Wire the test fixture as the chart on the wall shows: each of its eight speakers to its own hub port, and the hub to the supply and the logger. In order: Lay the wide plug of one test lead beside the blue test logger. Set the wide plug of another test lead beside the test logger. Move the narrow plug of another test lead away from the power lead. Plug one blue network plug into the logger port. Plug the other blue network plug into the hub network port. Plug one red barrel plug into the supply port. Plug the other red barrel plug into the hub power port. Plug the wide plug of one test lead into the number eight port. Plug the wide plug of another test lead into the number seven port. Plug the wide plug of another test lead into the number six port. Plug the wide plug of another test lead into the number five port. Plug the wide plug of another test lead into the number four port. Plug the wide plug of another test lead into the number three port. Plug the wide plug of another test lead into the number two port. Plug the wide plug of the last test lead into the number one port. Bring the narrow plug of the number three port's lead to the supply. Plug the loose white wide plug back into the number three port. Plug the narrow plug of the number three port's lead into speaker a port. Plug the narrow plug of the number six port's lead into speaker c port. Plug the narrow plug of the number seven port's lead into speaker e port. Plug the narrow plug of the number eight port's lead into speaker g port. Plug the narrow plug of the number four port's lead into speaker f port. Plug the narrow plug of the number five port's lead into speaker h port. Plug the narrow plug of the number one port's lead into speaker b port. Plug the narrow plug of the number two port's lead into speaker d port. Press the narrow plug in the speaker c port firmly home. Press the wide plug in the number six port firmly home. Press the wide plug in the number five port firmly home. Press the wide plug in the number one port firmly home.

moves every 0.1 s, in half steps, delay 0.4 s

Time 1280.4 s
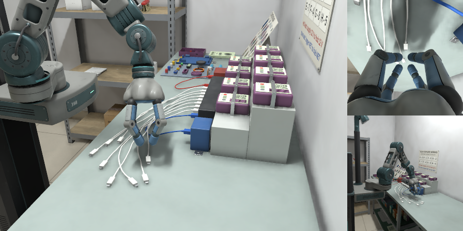C526 R483602425504591458576470443025t500478657i522500657m500522658r477500658e434490454

R500500500499502502500
hold
R500500500500500500500
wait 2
R502508501501500503500
R503516499500500504500
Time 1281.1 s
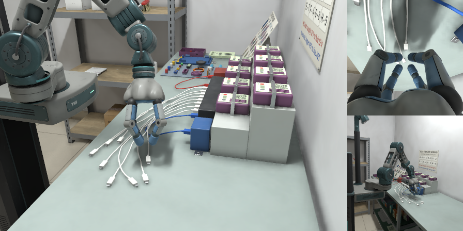C526 R483602426503591458576470442025t500478657i522500657m500522658r477500658e434490454

R504524497498498508500
R503532499499498511500
R503536499500498509500
R503534499
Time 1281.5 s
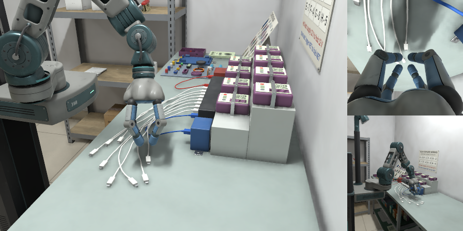C526 R483602426503591458576471442025t500478657i522500657m500522658r477500658e435490454

R500526500499500502500
R500516500
R500510500
hold
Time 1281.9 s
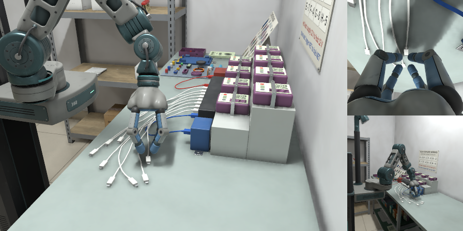C526 R484610425497590457579476443025t500478657i522500657m500522658r477500658e443495456

R500502500
hold
hold
hold
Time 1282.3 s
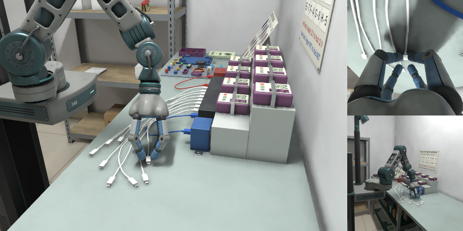C526 R484613425496590457579476443025t500478657i522500657m500522658r477500658e445496456

Rt500505500i495500500m500494500r506500500
hold
Rt500505500i495500500m500494499r506500499
Rt500505500i495500500m500494499r506500499
Rt500505500i495500500m500495500r506500500
Rt500505500i494500500m500495500
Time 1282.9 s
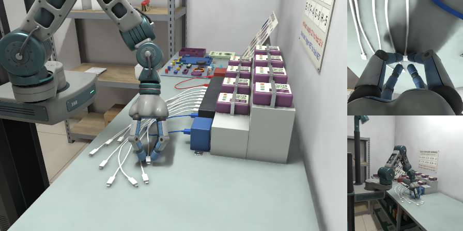C526 R484613425497590457579476443018t500482657i519500657m500518658r481500658e446496456

Rt500501500i494500500m500495500r505500500
Rt500500499i493500499m500495500r506500500
Ri498500499m500494500r506500500
Rt500505498i495500497m500496498r504500498
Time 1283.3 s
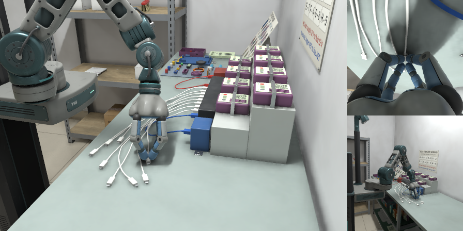C526 R484613425497590457579476443008t500486658i515500658m500513658r487500658e445496456

Rt500508497i490500495m500492495r508500494
Rt500511495i486500492m500487491r513500491
Rt500511495i485500492r513500492
hold
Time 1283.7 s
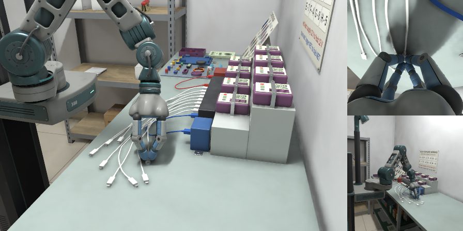C526 R484613425497590457579476443007t500485658i513500658m500511659r489500659e445496456

hold
R498500499
R498494499
R498484499
R502470501
R504454509500498500500
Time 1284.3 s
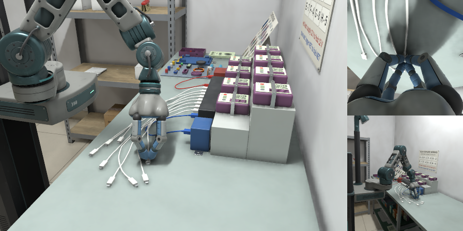C526 R484613425497590457579476443006t500485658i513500658m500510657r491500657e445496456

R509440522502496501500
R515430541502492501500
R523428557503490499500
R528444573503486499500
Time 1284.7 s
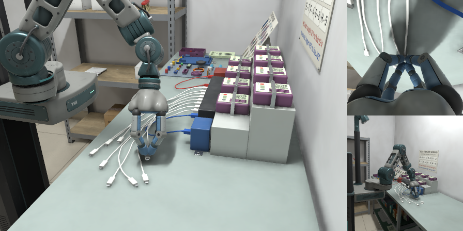C526 R484608425497590457579476443006t500485658i513500658m500510657r491500657e443494456

R532462586504482500500
R537480595505478503500
R538492601506476501500
R539496603506476501500
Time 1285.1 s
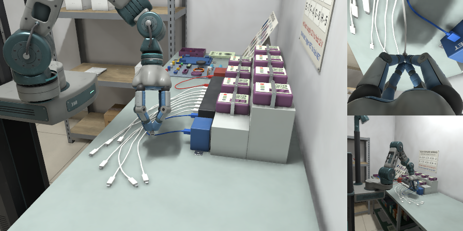C526 R488592437501591459583476449006t500485658i513500658m500510657r491500657e435488459

R539496603506476501500
R539498603506474501500e522514536
R538498602506474501500
R538496602506476501500
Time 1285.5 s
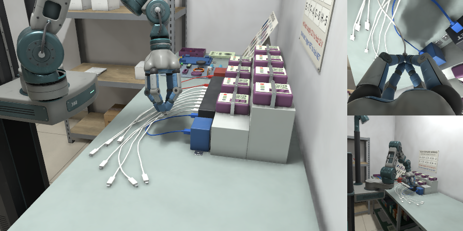C526 R495590456506593463590479461006t500485658i513500658m500510657r491500657e437487464

R539496603508476502500
R542498602508474502500
R540498601506474501500
R538496601506474501500
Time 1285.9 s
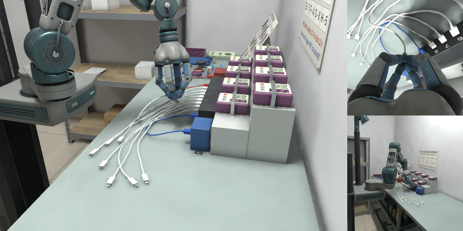C526 R504589478512594469596481478006t500485658i513500658m500510657r491500657e442490472

R540496601506474501500
R540496601505474503500
R539498603505474503500e533530550
R539498603507476504500e536530552
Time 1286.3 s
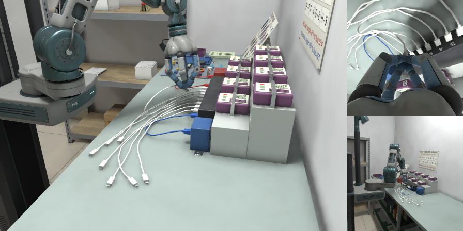C526 R512588500515596475598483495006t500485658i513500658m500510657r491500657e449492482

R537498600507476504500e535524554
R540498601505474503500e535528558
R539496603505474503500
R540496601505474503500
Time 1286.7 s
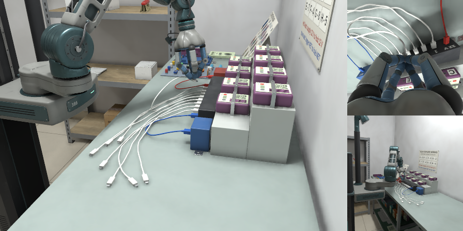C526 R521588522517597482598486513006t500485658i513500658m500510657r491500657e457497493

R542498602505474503500
R539498603505476503500
R539498599505478503500
R539502590504480502500
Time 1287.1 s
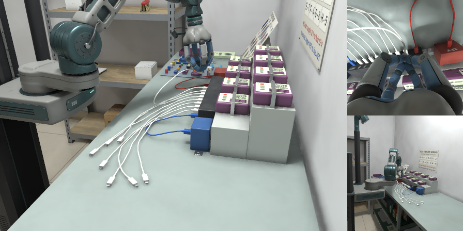C526 R530587547516598490594489533006t500485658i513500658m500510657r491500657e467505510

R541508577502484501500
R539518551502490501500
R535528524
R527528505
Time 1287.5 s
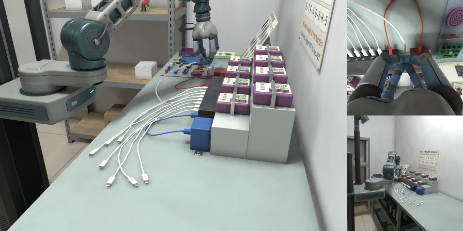C526 R538587566514599495588490546006t500485658i513500658m500510657r491500657e473511523

R517524497501500498500t500510495i487500493m500490494r510500494
R508518497t500507497i490500496m500494497r507500497
R504514497i492500496m500495497r505500497
R501508498
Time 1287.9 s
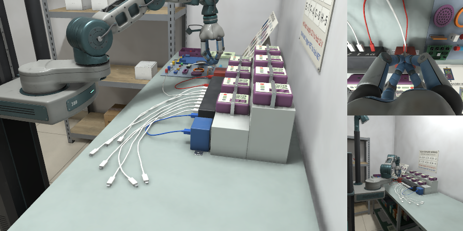C526 R545591575513599496585491552006t500485658i513500658m500510657r491500657e479521536

R500506500t500506497m500494497
Rt500507497i490500495m500493497r507500496
Ri489500495m500492496r509500496
Rt500508496i487500494m500490495r510500495
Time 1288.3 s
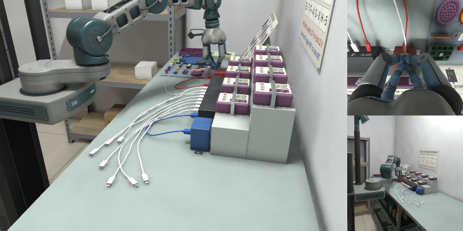C526 R547595575513599497585490552006t500486658i514500659m500511657r490500657e481524536

Rt500509495i486500493m500489494r511500494
Rt500497500i502500500r511500494
hold
Rt500497499
Rt500497499i502500500
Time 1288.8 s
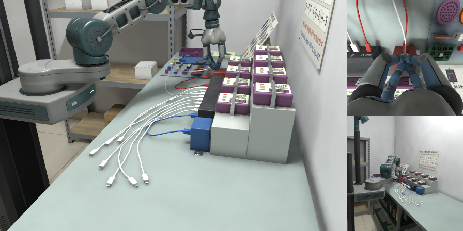C526 R547595575513599497585490552005t500486658i514500659m500510657r490500657e481524536

Rt500497499i502500500
Rt500497499m500489494
Rt500497499i502500500
Rt500495500i502500500
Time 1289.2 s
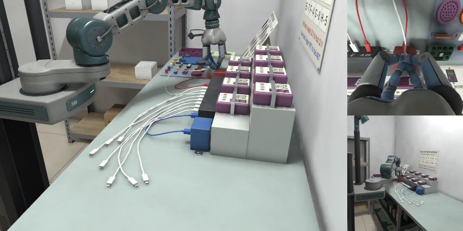C526 R547595575513599497585490552008t500483657i515500658m500510657r490500657e481524536

Rt500494501i502500500
Rt500493502i502500500
Ri502500500
Ri502500500
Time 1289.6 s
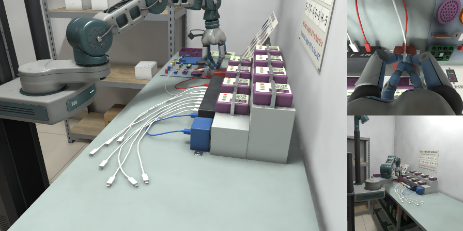C526 R547595575513599497585490552013t500478656i516500657m500510657r490500657e481524536

Ri503500500
Ri504500501
R498502499498500495500i505500501
R497502501497500487500t500501499i503500500
R495504502495500479500i502500500
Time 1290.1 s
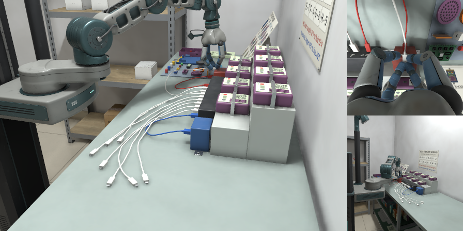C526 R547595575513599497585490552019t500472658i518500657m500510657r490500657e481524536

R495504502492500471500t500502500i502500500e463486501
R493506501490500466500
R493506501491500464500i502500499
R493506501491500464500i502500500
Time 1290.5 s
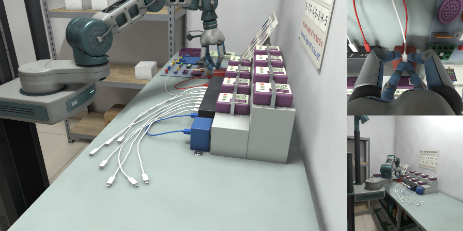C526 R547596575519598495584486552019t500472658i522500658m500510657r491500657e479522535

R493506501492500467500i502500500
R495504502493500474500
R497502501495500484500
R498502499497500492500
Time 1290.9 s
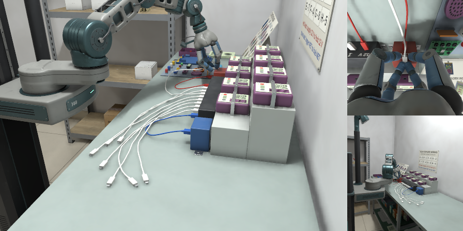C526 R546596575546588489577467554017t500474658i525500657m500510657r491500657e469519536

hold
R500500500
hold
Rt500506500i495500500m500496501r504500501
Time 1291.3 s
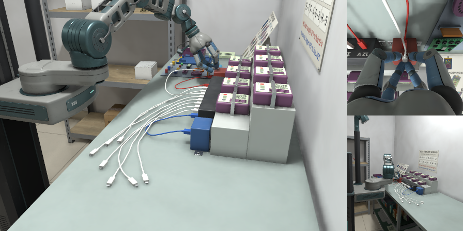C526 R545597576557581486572459555017t500474658i526500658m500510657r491500657e465519538

hold
Rt500506500i495500500m500496500r504500500
Rt500506500i494500500r504500498
Rt500502499i498500499m500495497r506500497
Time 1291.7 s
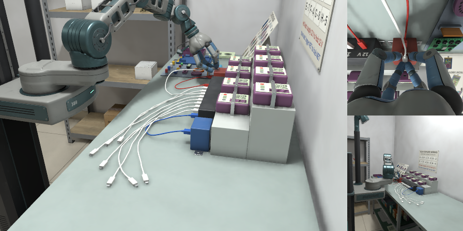C526 R545597576557581486572458555017t500474658i526500658m500510657r490500657e465519538

Rt500506497i491500496m500486493r514500493
Rt500507496i490500495m500485492r515500492
Rt500508496i488500494m500483491r517500491
Rt500508496i487500494m500482491r518500491
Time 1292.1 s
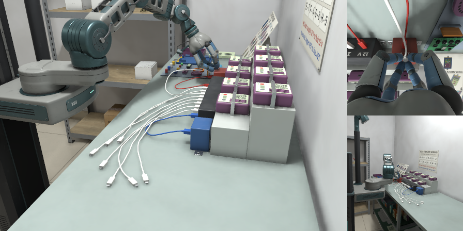C526 R545596576557581486572458555012t500480659i521500658m500511660r490500660e465519538

R496500500t500509496i487500494m500481490r519500490
R490498502i486500493m500480489r520500489
R482496504t500510496i484500493m500479488r522500488
R479494505t500511495i483500492m500478487r523500487
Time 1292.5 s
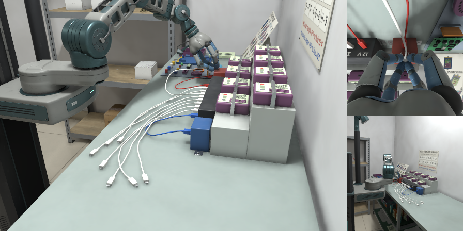C526 R545596576557581486572458555009t500481657i520500657m500510659r491500659e465519538

R479492505i482500491m500477486r524500486
R482494504t500512494i481500490m500476485r525500485
R486496502i480500489m500475484r526500483
R492498503t500513493i479500488m500473483
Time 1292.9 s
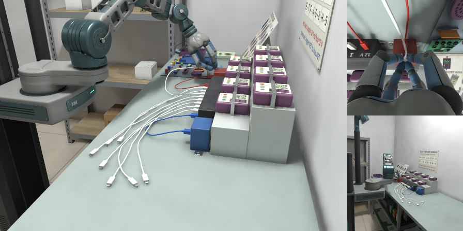C526 R543596576557581486572458555008t500482657i519500657m500509659r491500660e464518538

Rt500514493i478500488r528500482
R500500500t500515492i477500487m500471481r529500481
Ri476500486m500470480r530500480
Rt500516491i475500485m500469479r531500478
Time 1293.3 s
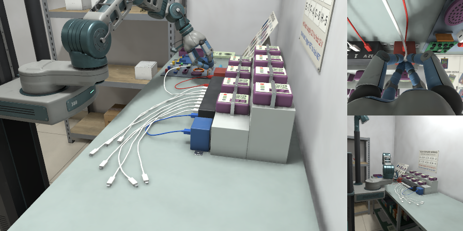C526 R539595577557581486572458555008t500482657i519500657m500509659r492500660e462517538

Rt500515493m500507501r493500501
hold
Rm500513504r488500503
Rm500516505r484500505
Rm500516505r484500505
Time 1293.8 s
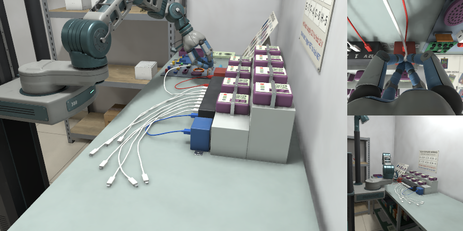C526 R539595577557581486572458555007t500483657i519500657m500509659r492500660e462517538

Rm500517504r483500504
Rm500517503r483500503
Rm500517502r483500502
Rm500517501r483500501
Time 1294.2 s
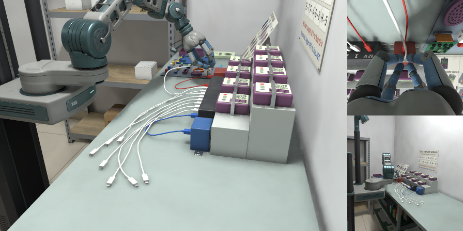C526 R539595577557581486572458555022t500483657i519500657m500524664r477500664e462517538

Rm500517500r483500500
Rm500517499r483500499
hold
hold
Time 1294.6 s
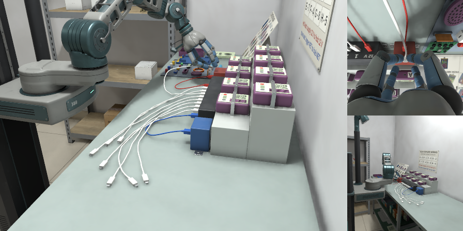C526 R539595577557581486572458555043t500483657i519500657m500544667r457500667e462517538

R503494499499502497500
R508486497497504492500
R513480497497506489500
R514476498496506487500
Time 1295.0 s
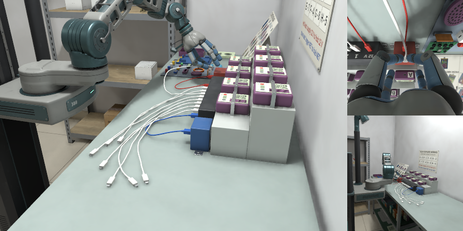C526 R539595577557581486572458555060t500483657i519500657m500562667r439500667e462517538

R513478497496506487500
R508484497497504489500
R505490498
hold
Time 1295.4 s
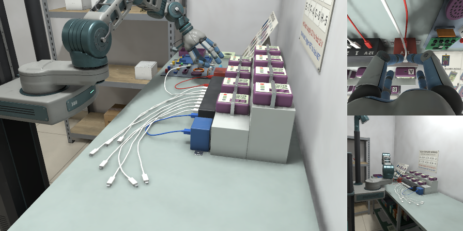C526 R541591577561577483572455554062t500483657i519500657m500563667r437500667e461517541

hold
hold
Rm500506498r494500498
hold
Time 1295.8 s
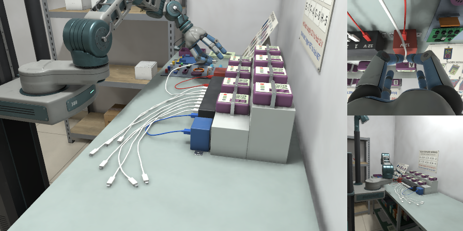C526 R543588576565573480570452553062t500483657i519500657m500563667r437500666e461517542

Rm500506498r494500498
Rm500506497r494500497
Rm500506497r494500497
Rm500506497r492500497
hold
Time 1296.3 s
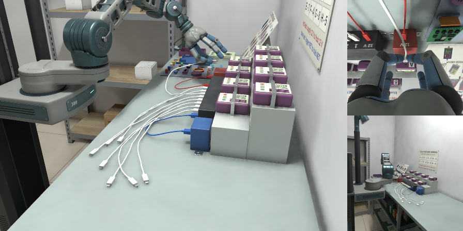C526 R543588576565573480570452553066t500483657i519500657m500568665r433500665e461517542

hold
hold
R508500497
R516500495
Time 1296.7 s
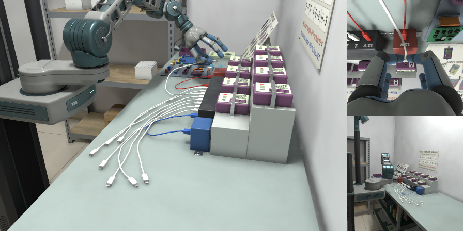C526 R543588576565573480570452553073t500483657i519500657m500575662r425500662e461517542

R529502492503498499500
R537502490
R539500486
R531500491500498500500
R520500497
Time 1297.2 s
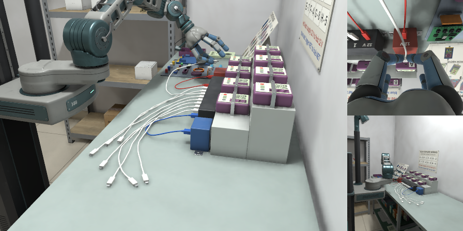C526 R545589576565573480570452553074t500483657i519500657m500576661r423500661e462518542

R511500497
hold
hold
hold
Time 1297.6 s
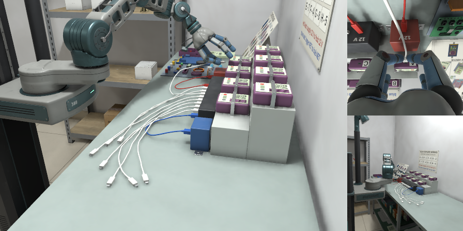C526 R552589574566573482569451553074t500483657i519500657m500576661r423500661e465519541

R503500499
R505500498
R508498497
R508498497
R508498497
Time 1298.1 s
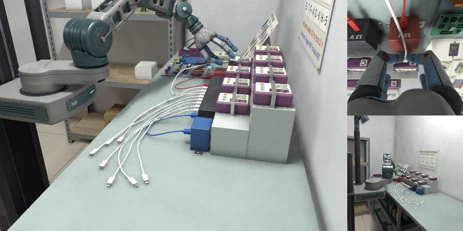C526 R554589573566573482569451554074t500483657i519500657m500576661r423500661e466519541

R510500498
R508500497
hold
R506500496501500498500
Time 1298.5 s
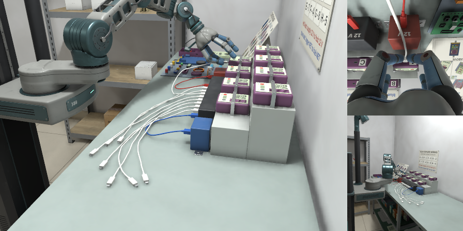C526 R555589573566573482569452554075t500483657i519500657m500576661r423500661e467519541

hold
Rm500507496r490500496
hold
R509500496r492500497
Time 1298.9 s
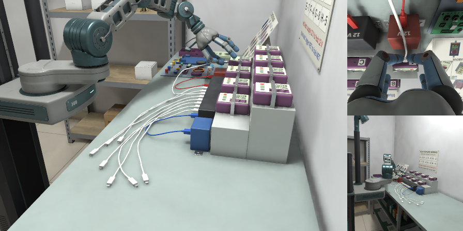C526 R555589573565573482569452554075t500483657i518500657m500576661r423500661e467520541

R514500494
R517500493
R521500490
R522498489
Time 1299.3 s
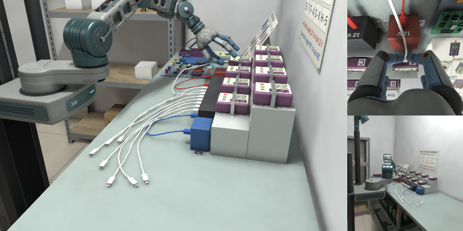C526 R555589573566573482569451554080t500483657i518500657m500582658r415500658e467520541

R522500489
R513500493
hold
hold
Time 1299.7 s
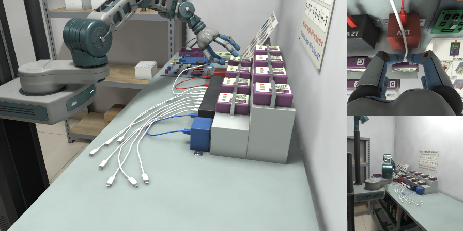C526 R557589573566573482569451554082t500482657i518500657m500583657r413500657e468520541

R507500495
hold
hold
R506500496
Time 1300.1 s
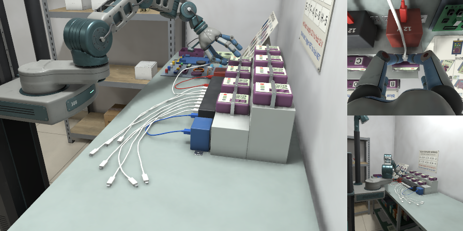C526 R558589572566573482569451554082t500483657i518500657m500583657r413500657e469520540

R504500497
R503500499
hold
R503500499
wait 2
R498500499
R491500500
R480500503
R472500506
R470500510
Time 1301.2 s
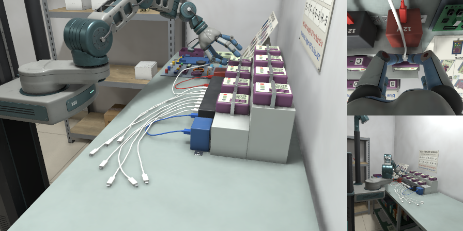C526 R558589572566573482569451554082t500483657i518500657m500583657r413500657e468520541

R472500506
R478498504
R485498503
hold
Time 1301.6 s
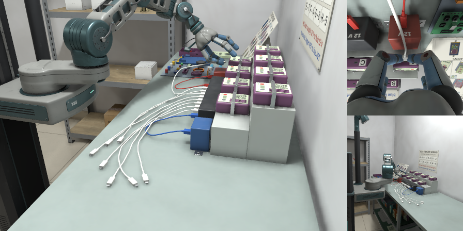C526 R554589573566573482569451554082t500483657i518500657m500583657r413500657e467519540

hold
hold
hold
R503500499
